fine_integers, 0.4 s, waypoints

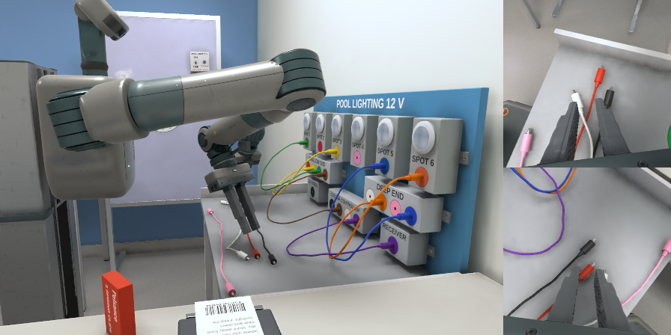R 433 -155 76, 31 -40 -86, -82 -57 -2, 22. L 459 295 77, -21 46 -87, 91 42 0, 26. Base. Camera 259 -982 388, 21 96 -18, 98 -21 0
43303,-15470,7599,25134,-13181,6941,2224,45863,29488,7732,-14431,-22530,-3913,2557,0,0,0

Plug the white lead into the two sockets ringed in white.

40919,-17212,5016,24061,-14322,6482,2224,42988,31104,4946,-11356,-23971,-3073,2557,-1,8,1
